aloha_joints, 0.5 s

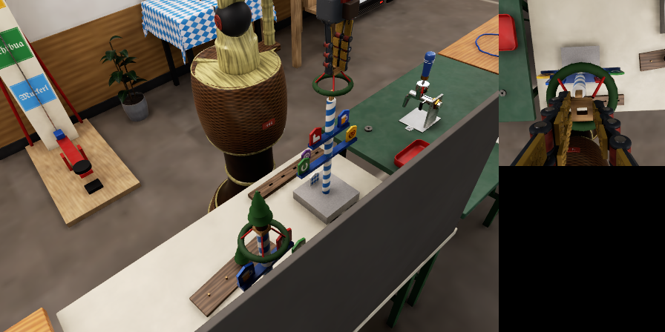R joints 3 3 18 88 0 71 -7, 567 -30 531, 0 0 -100, 7 -100 0, 25. Torso joints 277. Base. Camera 1168 -638 1012, -63 34 -69, 56 82 -10
[0.059, 0.050, 0.310, 1.542, 0.004, 1.239, -0.129, 0.19, 0.277, 0.000, 0.000, 0.000]

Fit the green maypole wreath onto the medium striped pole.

[0.051, 0.046, 0.350, 1.591, 0.005, 1.166, -0.130, 0.00, 0.277, 0.000, 0.000, 0.000]
